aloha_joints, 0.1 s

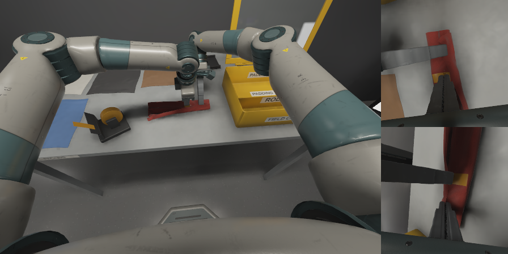R joints 91 8 -116 46 -48 105 -55, 621 -106 884, -64 0 -77, 77 -1 -64, 2. L joints 91 12 -98 98 -105 82 -1, 619 -38 893, 26 0 -97, -97 0 -26, 1. Torso joints 671. Base. Head -6 54. Camera 129 -7 1385, 58 -6 -82, -10 -100 0
[1.591, 0.202, -1.704, 1.719, -1.837, 1.428, -0.017, 0.01, 1.587, 0.138, -2.021, 0.809, -0.844, 1.834, -0.954, 0.01, 0.671, 0.000, 0.000, 0.000, -0.099, 0.949]

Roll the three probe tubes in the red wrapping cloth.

[1.593, 0.204, -1.703, 1.726, -1.837, 1.430, -0.011, 0.00, 1.586, 0.137, -2.021, 0.808, -0.844, 1.835, -0.955, 0.00, 0.671, 0.000, 0.000, 0.000, -0.099, 0.949]
